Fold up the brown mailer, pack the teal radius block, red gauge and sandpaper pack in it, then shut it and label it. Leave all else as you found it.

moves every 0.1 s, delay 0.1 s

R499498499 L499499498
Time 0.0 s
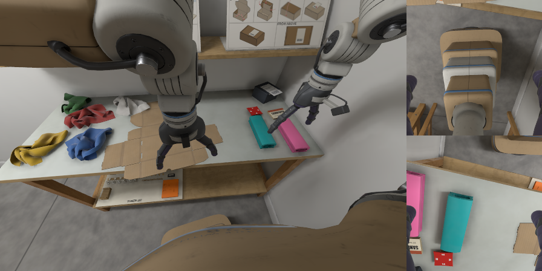C550 R572584328500600500404500473126t500426646i500574647e604490288 L488581295500600500596500527126t500575646i500426647e439503275 E484550

B503503495
B512511482
B523521467
R496499500 B532528455
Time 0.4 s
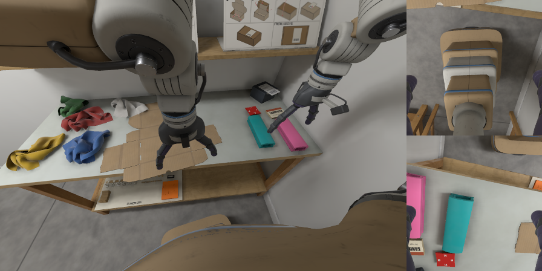C550 R571584329500600500404500473126t500426646i500574647e603490289 L488581296500600500596500527126t500575646i500426647e438503274 E484550

B534530451
B532528454
L503498497 B524522466
B513512482
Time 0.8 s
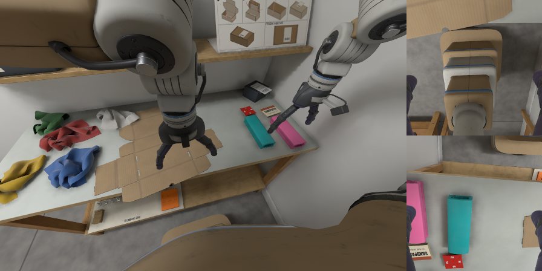C551 R572584328500600500404500473126t500426646i500574647e605490288 L489582295500600499596500527126t500575646i500426647e441503273 E484550

hold
hold
hold
hold
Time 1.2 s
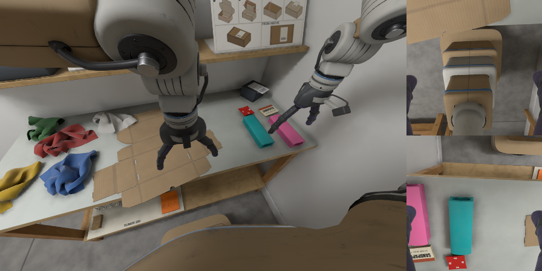C550 R572584328500600500404500473126t500426646i500574647e604490288 L489581295500600500596500527126t500575646i500426647e439503275 E484550

hold
hold
hold
hold
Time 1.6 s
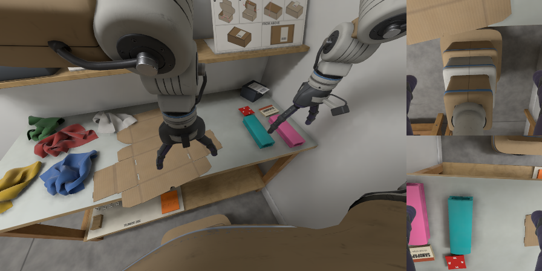C551 R572584328500600500404500473126t500426646i500574647e604490288 L488581295500600500596500527126t500575646i500426647e439503275 E484550

R499503499e498504502 L499503499e501505501
R499510499e497511502 L499511499e501514502
R499518499e498518502 L499519499e500522503
R499522498e498522502 L499523498e500525503
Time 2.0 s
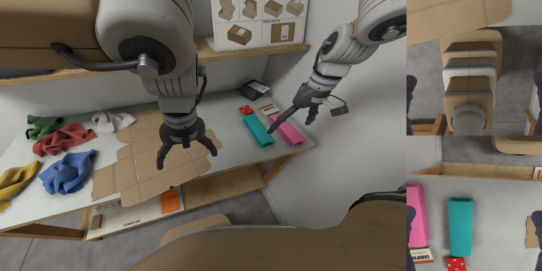C550 R572584328500600500404500473126t500426646i500574647e603489288 L488582295500600500596500527126t500575646i500426647e439502275 E484550

R499520498e499521501 L499521498e500524502
R500515498e499518500 L499515498e501520501
hold
hold
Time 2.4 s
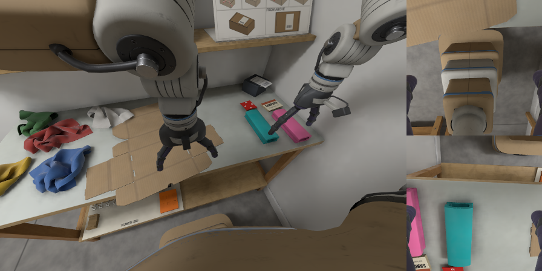C551 R572584327500600500404500473126t500426646i500574647e603488287 L489582294500600500596500527126t500575646i500426647e439503275 E484550

hold
hold
R499499499
E502500
E516498
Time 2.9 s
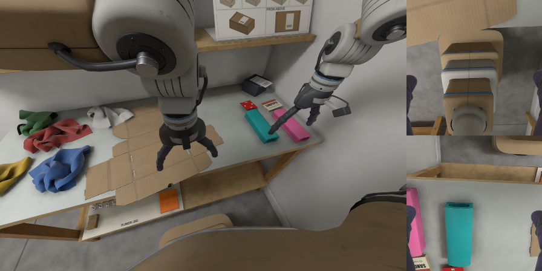C550 R572584327500600500404500473126t500426646i500574647e603489287 L489582294500600500596500527126t500575646i500426647e439504275 E484550

E537495
E552493
E549494
hold
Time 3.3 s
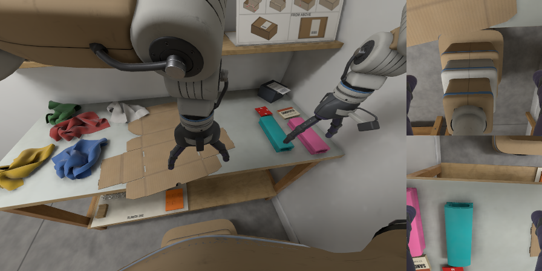C549 R585584315500600500401500487126t500426646i500574647e610489271 L498582295500600500599500513126t500575646i500426647e446504283 E493549

hold
hold
hold
hold
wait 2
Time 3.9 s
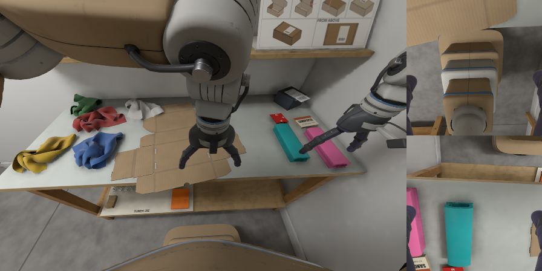C549 R591585308500600500400500495126t500426646i500574647e613490262 L503582295500600500600500505126t500575646i500426647e450504287 E497549

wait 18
R492502499504498507500t500512500i500488500e518516494 L493496503500492499500t500488500i500512500e492498501
R486505499508497514500e534528486 L487494508499485497500e483495501
R484506499510496517500t500510499i500490499e537534481 L485492510499481496500t500489499i500511499e478492502
R483506499510496517500t500507499i500490499e532534481 L485492510499481497500t500493499i500510499e479492500
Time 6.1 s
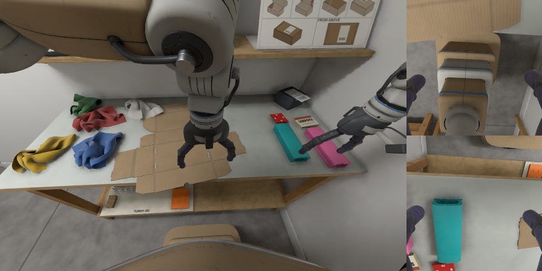C549 R588586308488599507401488491109t500437646i500562647e620495259 L500581297503600499598498518110t500563646i500437647e447503287 E497549

R483506499510496517500t500506500i500489500e530538482 L484492510499481497500t500494500i500511500e480492499
R483506500509497517500t500506500i500488500e527542482 L484492510499481497500t500495500i500512500e480492499
R483507500509497517500t500506500i500488498 L484492510499481497500t500494500i500513498e481492498
R483507501510496517500t500507500i500488494 L485492510499481497500t500493500i500512494e482494497
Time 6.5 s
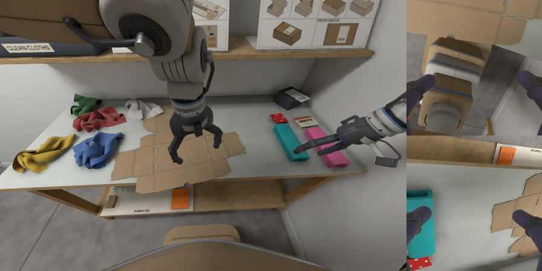C549 R580589309463591518407466483088t500445646i500550647e633510251 L494578302507600499589494545089t500556646i500450646e438499288 E497549

R482506502510496516500t500508500i500487488 L486491509499482496500t500492500i500513488e482496499
R479506503509497516500t500508499i500487486 L486492509499482497500t500492499i500512486
R476505506508497514500t500508496i500490490 L485493510499482497500t500492496i500510490e484498499
R472505508507497511500t500508492i500497495e497544506 L485493510499482497500t500492492i500503495e485497497
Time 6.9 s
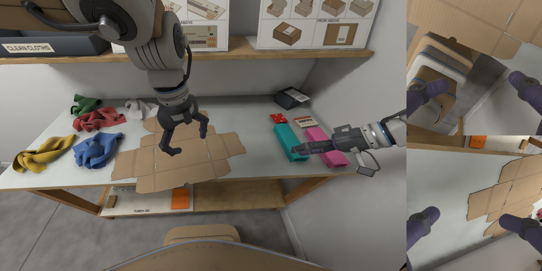C549 R572592311442576527419448473061t500455645i500532633e640538245 L489575307512599500574491567061t500545645i500468633e429498287 E497549

R475503508504499505500t500509490i500498499e495525514 L488493507500486497500t500491490i500503499e488496497
R479500509501500500500t500512488e492522524 L492495504500491498500t500488488
R483499508500500496500t500509494i500498499e488523532 L495497502500494499500t500491495i500502500
R484498508499500495500t500504502i500491497 L495497502499494500500t500497503i500509497
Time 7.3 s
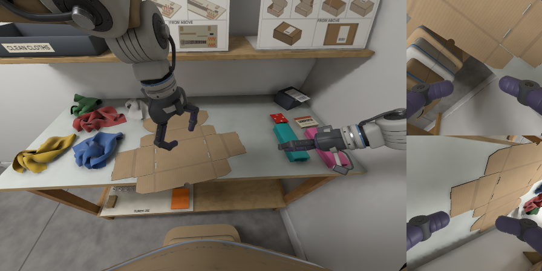C549 R562593315437572529423445469044t500468633i500529631e639552251 L485573310516599502560489579044t500532633i500472631e424496286 E497549

R484498508499501495500t500495503i500499500 L495497502500494499500t500504503i500500501
R484498508499501495500t500499497 L494497502500495499500t500501496i500498501
R476498512499501494500t500502495e477505542 L492496503500492498500t500498494
R464496521498501491500t500504496e469486557 L489494506499487498500t500496496
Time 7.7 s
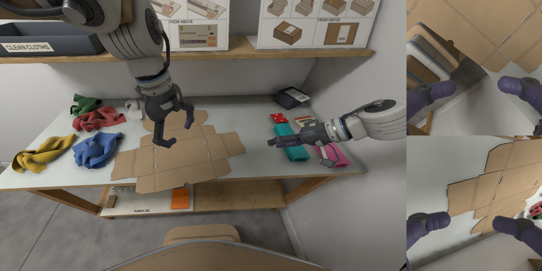C549 R556593319442576529419450470042t500468632i500527630e632559264 L483572311516599503553489584042t500532632i500473631e421496286 E497549

R455495527498501489500t500500499i500497499e460470564 L487493509499483497500t500501500i500502499
R452495530498501487500t500501500i500501500e451462562 L485492510499481497500t500499500i500499500
R451495530498502487500t500501500e444460554 L485492509499481497500i500499500
R451495530498502487500e436459546 L485492509500482497500i500499500
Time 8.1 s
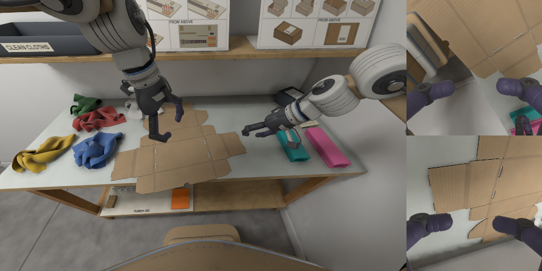C549 R538593331455586526412462472040t500470630i500527630e616550288 L478569315519598506530488595041t500530631i500473630e416497285 E497549

R451495529498502488500e432458535 L486492509500482497500e488497495
R449496529498501488500e427456526 L486492509499481496500t500499500e489496493
R449496530498501488500e418458516 L485492509499481496500
R449496531498502488500e408462505 L485491509499481497500
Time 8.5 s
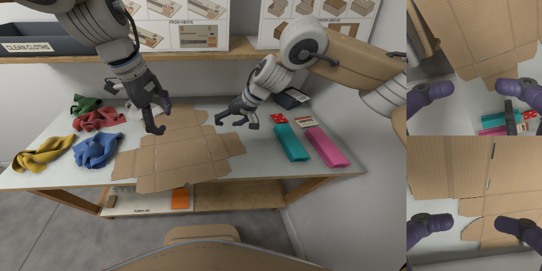C549 R519592343472593523406478475040t500471630i500528630e589532304 L473567320522597510503489599040t500529630i500472630e411496283 E497549

R458496525499502491500e419473496 L486491509499481497500
R477496514501501496500e455486494 L486492510499481497500
Re486497498 L487492509500481497500
L489492510500481497500e494497495
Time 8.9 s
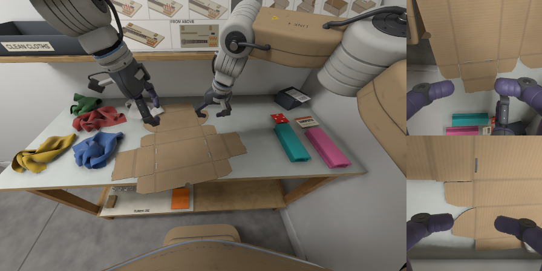C549 R506591352483596522403489477040t500471630i500528630e560520304 L467563324523596515476491597040t500528630i500472630e408496281 E497549

R501499498 L489492510499482497500e495495494
L487492509499482497500e496497496
L486492509499481497500
L487493509499481497500
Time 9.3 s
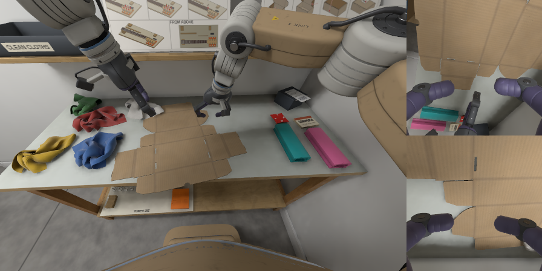C549 R506591352483596522403488477040t500471630i500528630e560520304 L461561329523595520450494587040t500528630i500472630e404495279 E497549

L488493509499481497500e498497496
L489494508500482497500e499495495
L490495507500481497500
L491497505499481497500
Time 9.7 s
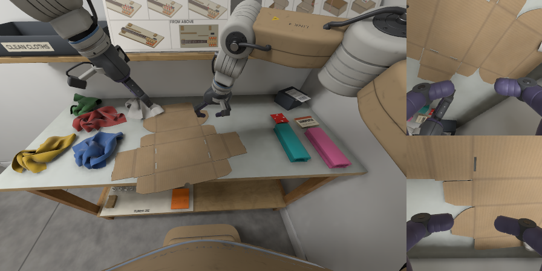C549 R506591352482596522403488477040t500471630i500528630e560520304 L456558333521594525429498570040t500528630i500472630e402494277 E497549

L490499506499481497500
L489501506499481497500
L487507506499481498500
L484514507498482498500
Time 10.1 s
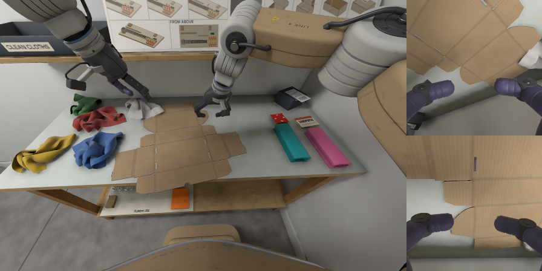C549 R506591352482596522403488477040t500471630i500528630e560520304 L451559336518594529412503547040t500528630i500472630e400495277 E497549

L483521506498481498500
L484526504498481498500
L486529501498482498500
L487531500498481498500e494515507
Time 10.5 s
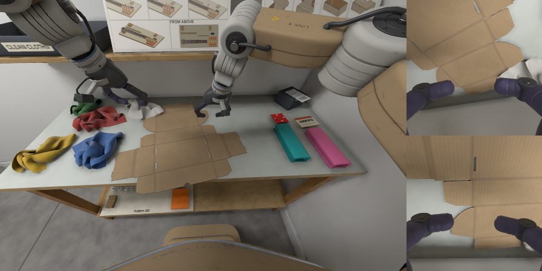C549 R506591352482596522403488477040t500471630i500528630e560520304 L444569339513595530403507522040t500528630i500472630e397500279 E497549

L487531500498481498500
L487531500497481498500
L487531500497481498500
L488531501498481498500
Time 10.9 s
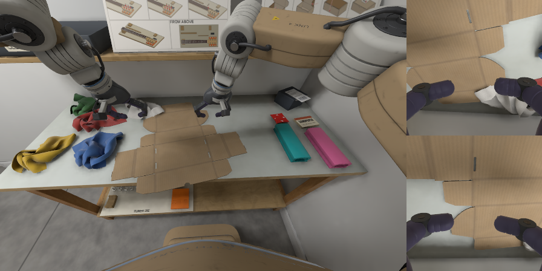C549 R506591352482596522403488477040t500471630i500528630e560520304 L438582340508595529401510495040t500528630i500472630e394506282 E497549

L490525500499485498500
L495512499499492499500
hold
hold
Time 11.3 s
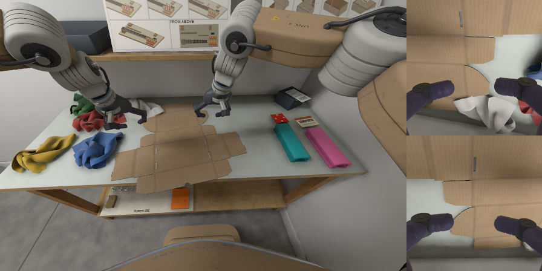C549 R506591352482596522403488477040t500471630i500528630e560520304 L434591340505596527404512477040t500528630i500472630e393513284 E497549

hold
hold
L502498499
R502498497 L502497499
hold
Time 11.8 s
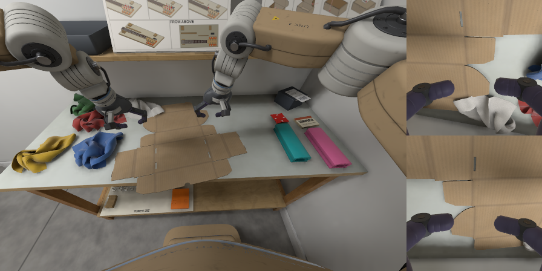C549 R506591352482596522403488477040t500471630i500528630e560520304 L434591340505596527403512477040t500528630i500472630e393512284 E497549

L501497498
hold
hold
R490511492501493498500t500495503i500510508e490502499
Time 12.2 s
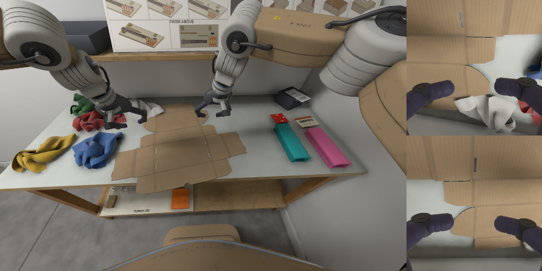C549 R506591352482596522403488477040t500471630i500528630e561520304 L434591340505596528403512477040t500528630i500472630e393512284 E497549

R479523485501487496500t500490511i500519516e481508499
R473529481501484496500t500482515e476512499
R474529481501484496500i500510507 L501499499
R474530481502484496500i500503502
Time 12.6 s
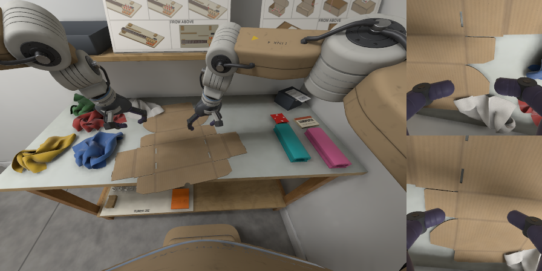C549 R497600346483597520409493460073t500457643i500546645e555522303 L434591340505596528403512477040t500528630i500472630e393512284 E497549

R474529482502484497500
R478528484501486497500
R482527487501488498500t500499500
R488526491501493499500
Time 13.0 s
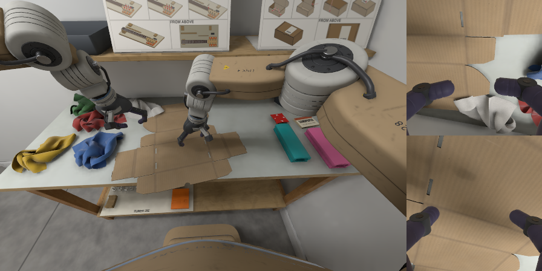C549 R487613340485597518419498442079t500452646i500548646e545529302 L435591340505596528403512477040t500528630i500472630e393512284 E497549

R494524493
R498519495
R499512497
R500506498
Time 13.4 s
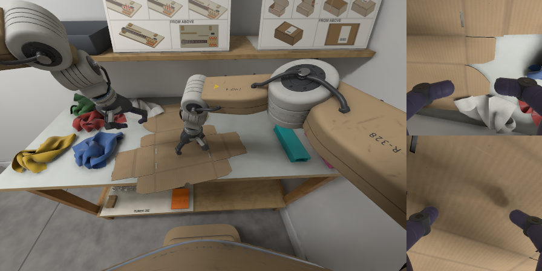C549 R484623338485597518421499438080t500451646i500548646e540535301 L435591340505596527403512477040t500528630i500472630e393512284 E497549

hold
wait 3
R502501499
R502504499
hold
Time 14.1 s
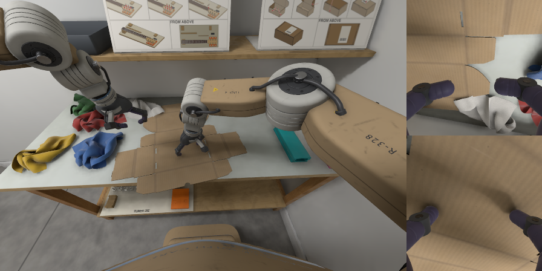C549 R484624338484597518421499438080t500452646i500548646e540537301 L435591340505596528403512477040t500528630i500472630e393512284 E497549

hold
hold
R511503499500502500500 L509510508502502501500
R520503499500504500500 L517522517503504502500
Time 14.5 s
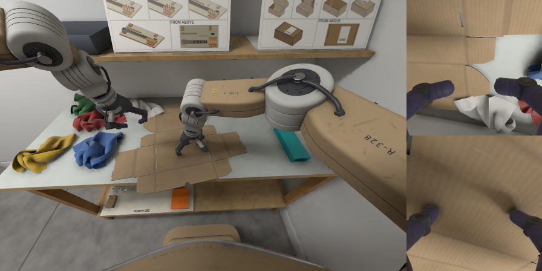C549 R484624338485597519421500438080t500452646i500548646e540537301 L435591340505596528403512477040t500528630i500472630e393512285 E497549

R527503500500506500500 L522529522503505503500
R529503500499506500500t500498500i500497501 L522528523504505503500
R528503499499505499500t500497500i500496501 L520527522504505502500
R527503498499505499500t500496500i500495501 L520528522504505502500e527519515
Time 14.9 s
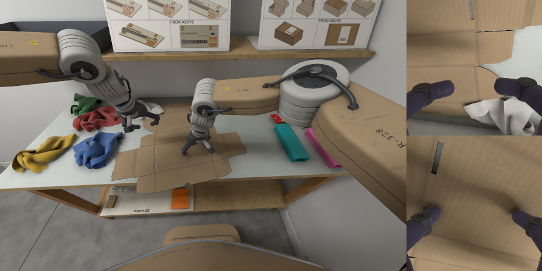C549 R492624339486597521417500444080t500454646i500551646e548536304 L442602348504595531402509484040t500528630i500472630e402519292 E497549

R527503499499506499500t500501500i500493501 L520528522504505503500e528519513
R527503499499506499500t500506500i500487500 L521527522504505503500e530521512
R526503500500505499500t500509500i500482500 L521527522504505502500e529522510
R523503499500504499500 L519526520504505502500
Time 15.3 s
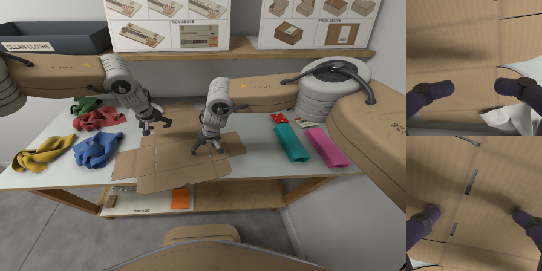C549 R502624339488597521413500450078t500456646i500550646e557536306 L450614358503594534401507491040t500528630i500472630e414527297 E497549

R515504499t500500501i500490500 L513516512
Rt500495500i500497500 L505505504
R504504498t500492501i500500501 L500499500502500500500
Rt500492501i500502501 L500498499
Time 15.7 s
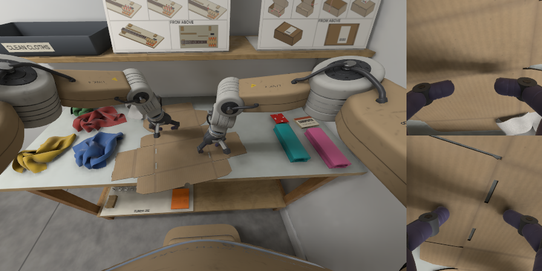C549 R507624339489597522412500453061t500463646i500541646e561536307 L455622364503593537400505495040t500528630i500472630e422533300 E497549

Rt500494501i500503501
R504502498t500494500i500504500 L498498498500499500500
R503496498499500500500t500494500i500505500 L483498492500496499500
R502489498 L467497485500493497500
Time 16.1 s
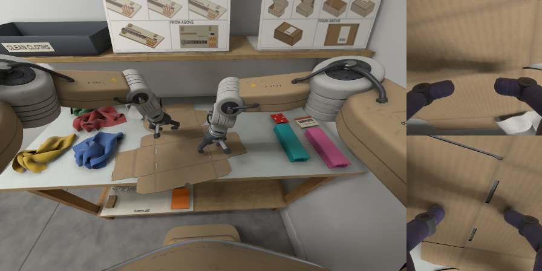C549 R507624339489597522411500454068t500457646i500542646e561536307 L455622364503593538400505495040t500528630i500472630e421533299 E497549

R500483501t500497500i500504500 L459496481501492496500
R500482503 L456496481501492495500
R500488502 L460498482500492496500
R500495500500500501500 L465502484500493497500
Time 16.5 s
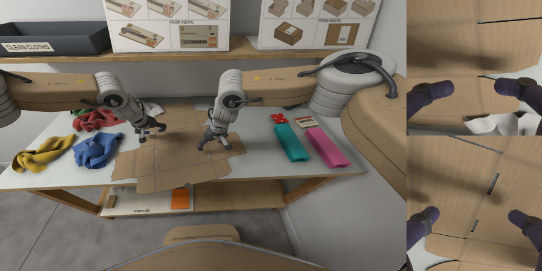C549 R508619340489597521411500454078t500452646i500547646e562532306 L439621357504592540402510485040t500528630i500472630e402531295 E497549

L475509490500495498500e481506491
L486516494e494508498
R502499499 L495516497e502509503
L499511498e502509503
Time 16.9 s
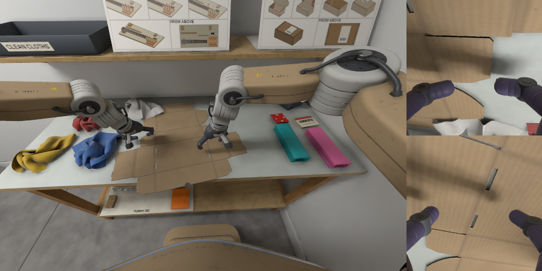C549 R507618340488597521411499454079t500452646i500548646e563532306 L428624353504592540404514477040t500528630i500472630e393533290 E497549

L500506499
L501501499
hold
hold
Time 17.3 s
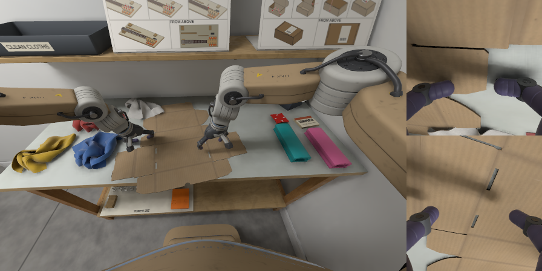C549 R508618340488597521411499454079t500452646i500548646e563532306 L427628353504592540404514477039t500528630i500472630e393535290 E497549

Lt500501500
hold
L505499499
L510499501
L517499504500502500500
L522499507500504500500
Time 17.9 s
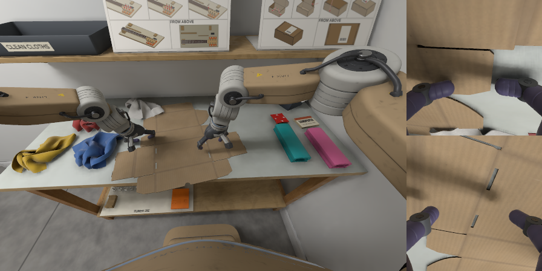C549 R508618340488597521411499454079t500452646i500548646e563532306 L429628353504592540404514477040t500529630i500472630e394535291 E497549

L524499508500505500500
L524499508500504500500
L525499508500504500500t500499501
L525499508501504499500
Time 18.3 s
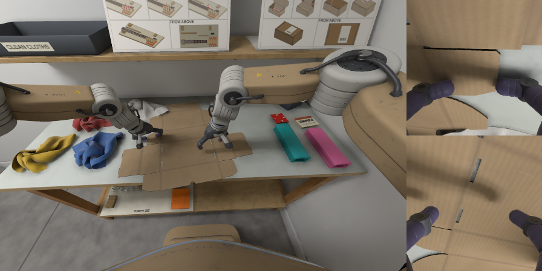C549 R508618340488597521411499454079t500452646i500548646e563532306 L438628357506592539402513483041t500530630i500472630e401536295 E497549

L525499508501505499500
L524499507500505500500
L524499508500505500500t500499500
L524499508501504499500
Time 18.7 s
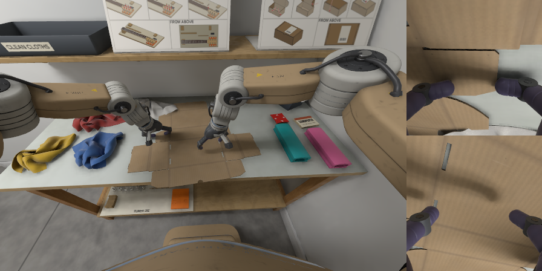C549 R507618340488597521411499454079t500452646i500548646e563532307 L448628360508592538401513489041t500529630i500472630e409537297 E497549

L522499507501504499500t500498500
L518499505501503500500
L511499503
hold
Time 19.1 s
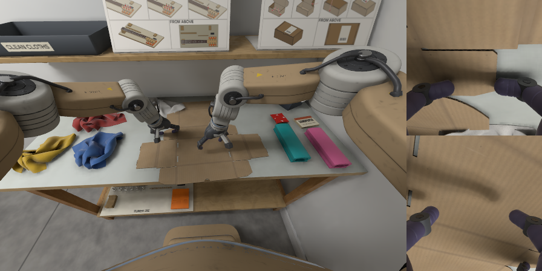C549 R507618340488597521411499454079t500452646i500548646e563532306 L456628364510592538401513495039t500528630i500472630e417539299 E497549

L501499499t500500501
hold
L500497499e503498500
L495487499502500501500e498490500
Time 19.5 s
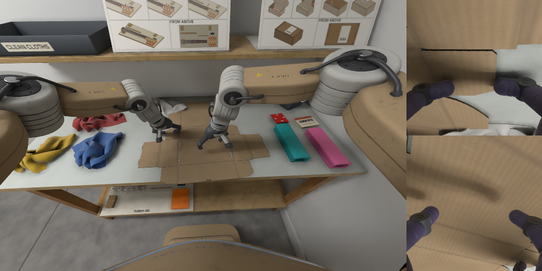C549 R507618340488597521411499454079t500452646i500548646e563532306 L457628364510592538401513495039t500528630i500472630e418539299 E497549

L491476500505498502500t500501500
L488470501506497504500
L489468502506497504500
L490469503506498504500
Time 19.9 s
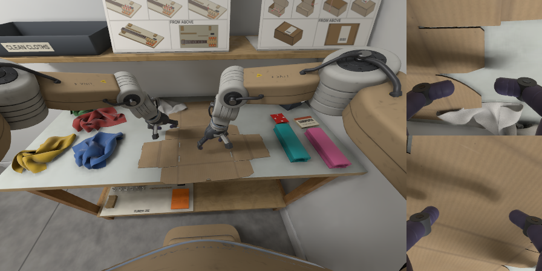C549 R507618340488597521411499454079t500452646i500548646e563532306 L454619365506589544401510494040t500528631i500472630e415533298 E497549

L491470503506498503500
L495481501504498502500
hold
hold
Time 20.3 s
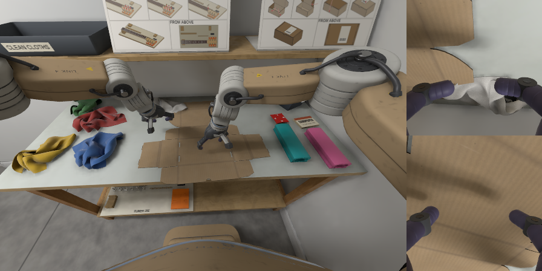C549 R507618340488597521411499454079t500452646i500548646e563532306 L450610366502586551401507491040t500529631i500472630e412527297 E497549

L500499499
hold
hold
L500499498
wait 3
B503499500
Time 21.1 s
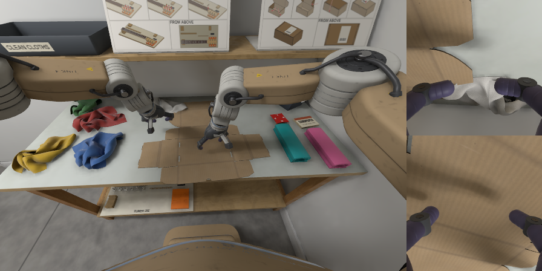C549 R507618340488597521411499454079t500452646i500548646e563532306 L450610366501586551401507491040t500529631i500472630e412527297 E497549

B510494500
L500499500 B517490499
B520488499
B516490500
